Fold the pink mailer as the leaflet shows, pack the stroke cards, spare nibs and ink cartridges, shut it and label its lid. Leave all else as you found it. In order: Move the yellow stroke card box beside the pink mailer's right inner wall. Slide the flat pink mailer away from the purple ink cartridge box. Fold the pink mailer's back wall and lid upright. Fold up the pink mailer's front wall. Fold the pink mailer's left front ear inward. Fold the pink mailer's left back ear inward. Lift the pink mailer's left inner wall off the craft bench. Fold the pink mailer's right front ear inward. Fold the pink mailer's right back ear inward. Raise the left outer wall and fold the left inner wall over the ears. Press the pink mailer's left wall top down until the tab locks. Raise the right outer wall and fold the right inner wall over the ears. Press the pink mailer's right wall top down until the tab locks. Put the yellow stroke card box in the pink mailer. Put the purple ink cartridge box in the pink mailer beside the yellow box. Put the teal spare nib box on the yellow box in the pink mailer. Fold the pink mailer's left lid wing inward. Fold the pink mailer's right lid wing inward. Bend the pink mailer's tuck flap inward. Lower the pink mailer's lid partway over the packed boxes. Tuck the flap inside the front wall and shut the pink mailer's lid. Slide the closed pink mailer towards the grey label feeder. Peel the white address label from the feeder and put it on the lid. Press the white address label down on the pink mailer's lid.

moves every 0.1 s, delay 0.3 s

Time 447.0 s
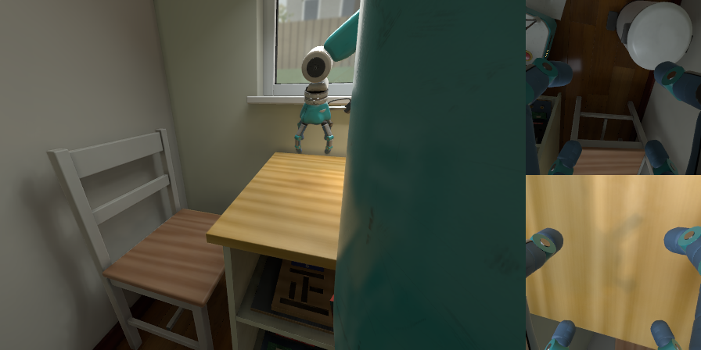C522 R542536401512595529414524456095t500446623i555500623m500554623r445500623e580446343 L407528219488599504424494436080t500547623i547500623m500453623r454500623e395479147 E440522

hold
R500500500500500500500
hold
R505499500
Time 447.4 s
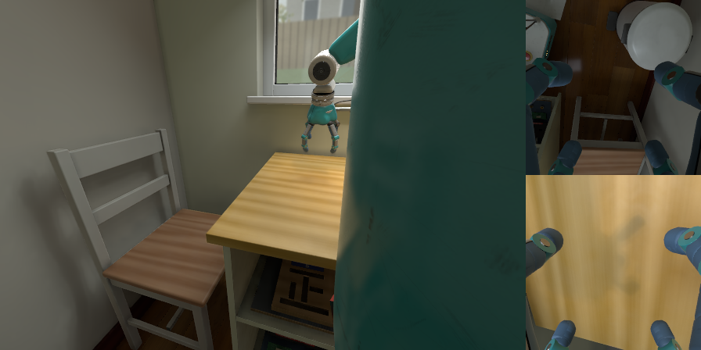C522 R544537402513595530413525458095t500446623i555500623m500554623r445500623e580447343 L407528219488599504424494436080t500547623i547500623m500453623r454500623e395479146 E440522

R526501506501505500500
R549504513503511499500
R559505516504513499500
R560505516504513499500
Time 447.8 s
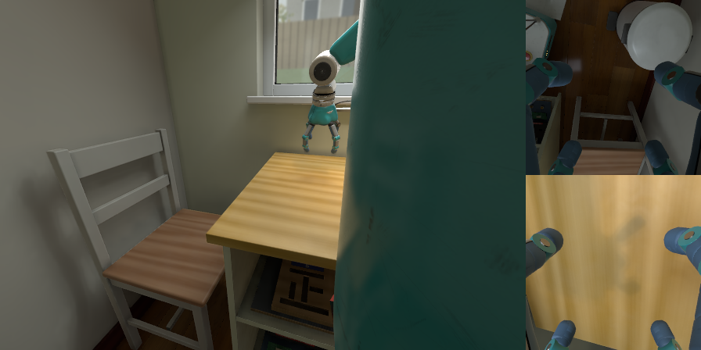C522 R546537403513595530412525459095t500446623i555500623m500554623r445500623e580446343 L407528219488599504424494436080t500547623i547500623m500453623r454500623e395479146 E440522

R559505514503512499500
R558505512503511499500
R558506510503510499500
R557506508503510499500
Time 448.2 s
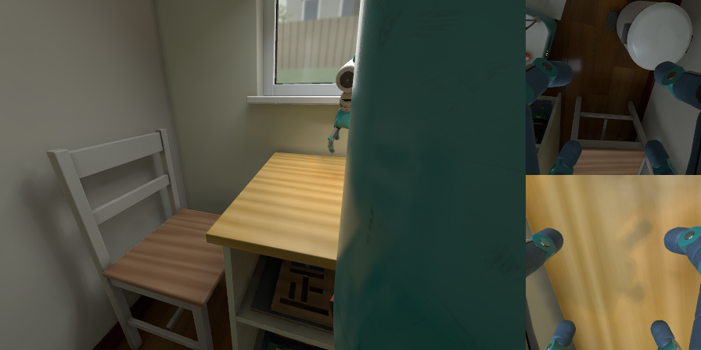C522 R572540410520593531406528478095t500446623i555500623m500554623r445500623e581444341 L407528219488599504424494436080t500547623i547500623m500453623r454500623e395479146 E440522

R556507507503510499500
R552506506502509499500
R532503503501505499500
R511500501501502500500
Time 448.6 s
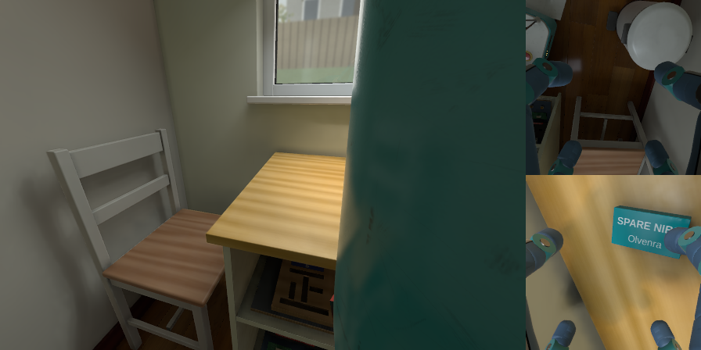C522 R597544415526591531405529495095t500446623i555500623m500554623r445500623e582447342 L407528219488599504424494436080t500547623i547500623m500453623r454500623e395479146 E440522

hold
hold
hold
hold
